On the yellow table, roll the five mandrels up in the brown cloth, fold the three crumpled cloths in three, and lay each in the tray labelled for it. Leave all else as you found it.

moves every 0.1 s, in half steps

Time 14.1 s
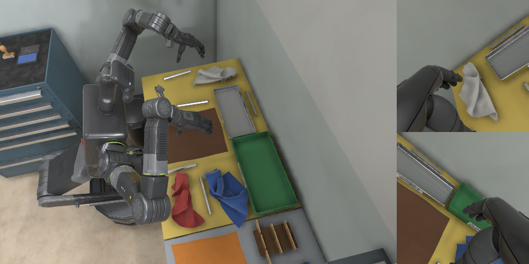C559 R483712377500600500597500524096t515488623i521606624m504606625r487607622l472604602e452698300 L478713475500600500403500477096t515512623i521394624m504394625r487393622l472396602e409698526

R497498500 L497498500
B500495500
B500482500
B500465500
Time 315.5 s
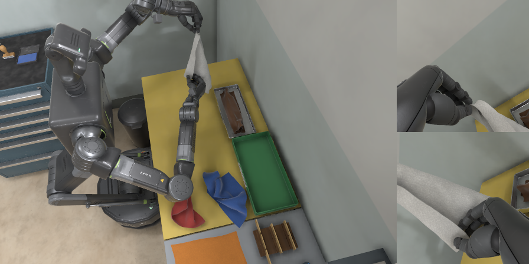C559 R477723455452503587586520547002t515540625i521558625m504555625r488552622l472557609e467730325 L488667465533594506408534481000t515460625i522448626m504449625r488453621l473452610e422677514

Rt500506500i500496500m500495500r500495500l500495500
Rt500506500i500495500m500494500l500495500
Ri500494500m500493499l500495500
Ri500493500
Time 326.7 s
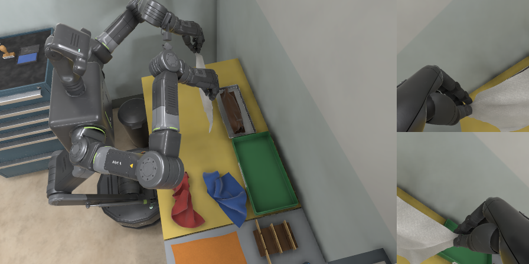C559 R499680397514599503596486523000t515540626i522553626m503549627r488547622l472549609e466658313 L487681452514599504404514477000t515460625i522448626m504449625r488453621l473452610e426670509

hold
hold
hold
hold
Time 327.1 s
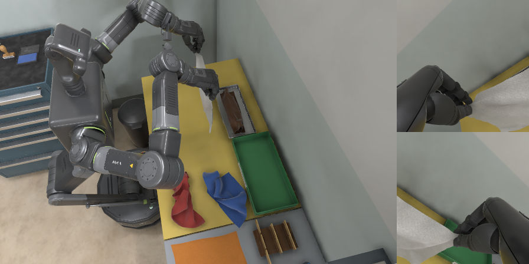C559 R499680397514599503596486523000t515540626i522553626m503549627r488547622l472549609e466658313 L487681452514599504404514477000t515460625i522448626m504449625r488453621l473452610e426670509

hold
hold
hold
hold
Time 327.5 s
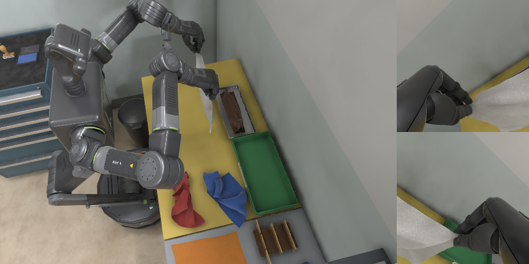C559 R499680397514599503596486523000t515540626i522553626m503549627r488547622l472549609e466658313 L487681452514599504404514477000t515460625i522448626m504449625r488453621l473452610e426670509

hold
hold
hold
hold
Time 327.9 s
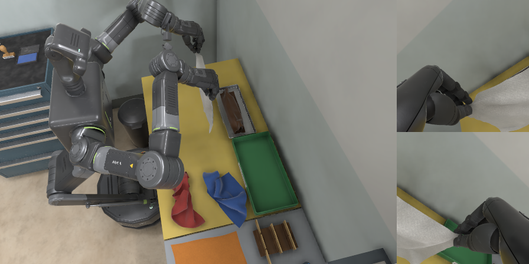C559 R499680397514599503596486523000t515540626i522553626m503549627r488547622l472549609e466658313 L487681452514599504404514477000t515460625i522448626m504449625r488453621l473452610e426670509

hold
hold
hold
hold
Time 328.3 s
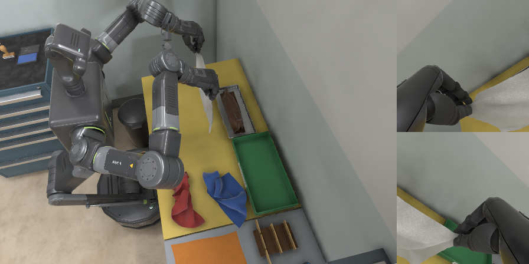C559 R499680397514599503596486523000t515540626i522553626m503549627r488547622l472549609e466658313 L487681452514599504404514477000t515460625i522448626m504449625r488453621l473452610e426670509

hold
hold
hold
hold
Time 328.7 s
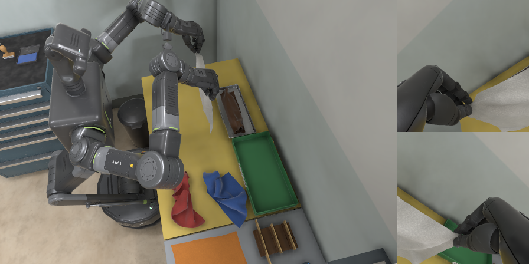C559 R499680397514599503596486523000t515540626i522553626m503549627r488547622l472549609e466658313 L487681452514599504404514477000t515460625i522448626m504449625r488453621l473452610e426670509

hold
hold
Ri498489496
hold
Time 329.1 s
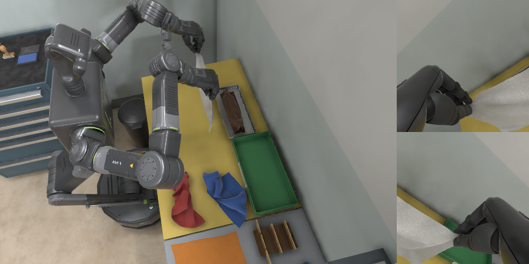C559 R499680397514599503596486523000t515540626i522553626m503549627r488547622l472549609e466658313 L487681452514599504404514477000t515460625i522448626m504449625r488453621l473452610e426670509

hold
hold
hold
hold
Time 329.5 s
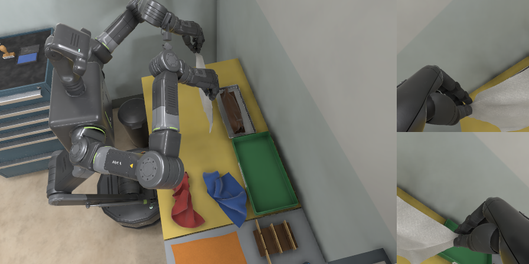C559 R499680397514599503596486523000t515540626i521553626m503549627r488547622l472549609e466658313 L487681452514599504404514477000t515460625i522448626m504449625r488453621l473452610e426670509

hold
hold
hold
hold
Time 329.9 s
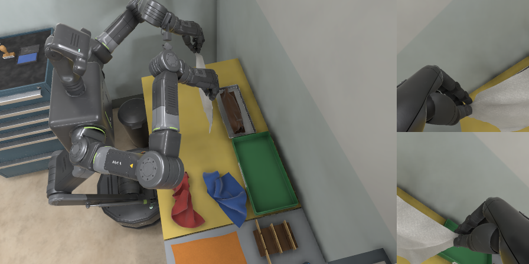C559 R499680397514599503596486523000t515540626i521553626m503549627r488547622l472549609e466658313 L487681452514599504404514477000t515460625i522448626m504449625r488453621l473452610e426670509

hold
hold
hold
hold
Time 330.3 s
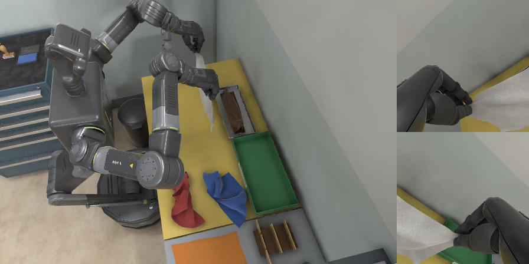C559 R499680397514599503596486523000t515540626i521553626m503549627r488547622l472549609e466658313 L487681452514599504404514477000t515460625i522448626m504449625r488453621l473452610e426670509

hold
hold
hold
hold
